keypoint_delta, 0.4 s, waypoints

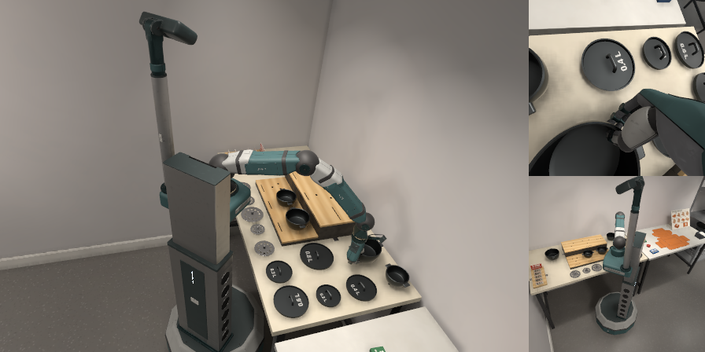R 499 1110 992, 40 81 43, -58 59 -56, 3, tips 16 37 122, 24 54 126, 6 55 125. Base. Camera 1151, 4 57 82, 100 -7 0

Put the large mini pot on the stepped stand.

R497422524489502507497497510t500509497i497488495m499491495
